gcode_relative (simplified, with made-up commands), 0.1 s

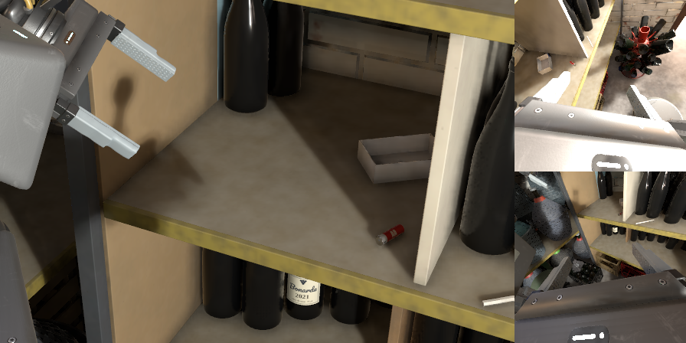R 446 -84 241, 8 93 -35, 100 -7 3, 110. L 292 425 316, 74 -27 -61, -56 -75 -35, 104. Camera 117 -385 745, 30 79 -53, 94 -34 2

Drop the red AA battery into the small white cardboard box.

T2 G91 G1 X15.3 Y5.6 Z-12.9 A-3.3 B0.3 C1.5 S99.0
